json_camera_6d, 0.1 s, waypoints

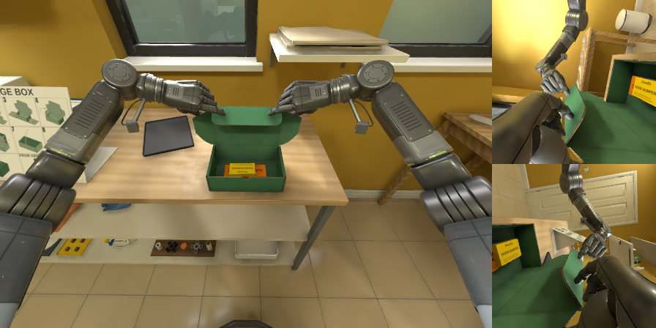R 110 -149 540, -48 10 87, -87 7 -48, 44, tips 13 7 124, 14 88 125, 6 43 74, -10 40 66, -22 39 60. L -105 -150 542, 49 10 87, -86 -9 50, 45, tips 14 -7 125, 15 -89 125, 6 -44 75, -10 -40 66, -21 -39 59. Base. Head 0 35. Camera 1275, 0 -72 -69
{"right": {"position": [0.110, -0.149, 0.540], "rotation": [0.108, 0.993, -0.050, -0.873, 0.071, -0.482], "gripper": 0.044, "thumb": [0.013, 0.007, 0.124], "index": [0.014, 0.088, 0.125], "middle": [0.006, 0.043, 0.074], "ring": [-0.010, 0.040, 0.066], "little": [-0.022, 0.039, 0.060]}, "left": {"position": [-0.105, -0.150, 0.542], "rotation": [-0.126, 0.991, -0.048, -0.864, -0.086, 0.497], "gripper": 0.045, "thumb": [0.014, -0.007, 0.125], "index": [0.015, -0.089, 0.125], "middle": [0.006, -0.044, 0.075], "ring": [-0.010, -0.040, 0.066], "little": [-0.021, -0.039, 0.059]}, "base": [0.000, 0.000, 0.000], "head": [0.001, 0.612]}

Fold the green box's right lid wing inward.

{"right": {"position": [0.110, -0.146, 0.537], "rotation": [0.055, 0.995, -0.079, -0.900, 0.015, -0.436], "gripper": 0.042, "thumb": [0.015, 0.002, 0.124], "index": [0.015, 0.076, 0.125], "middle": [0.006, 0.043, 0.075], "ring": [-0.010, 0.040, 0.066], "little": [-0.021, 0.039, 0.060]}, "left": {"position": [-0.104, -0.148, 0.540], "rotation": [-0.075, 0.994, -0.080, -0.890, -0.030, 0.455], "gripper": 0.035, "thumb": [0.015, -0.009, 0.125], "index": [0.015, -0.079, 0.125], "middle": [0.006, -0.044, 0.075], "ring": [-0.010, -0.040, 0.065], "little": [-0.021, -0.039, 0.060]}, "base": [0.000, 0.000, 0.000], "head": [-0.008, 0.610]}
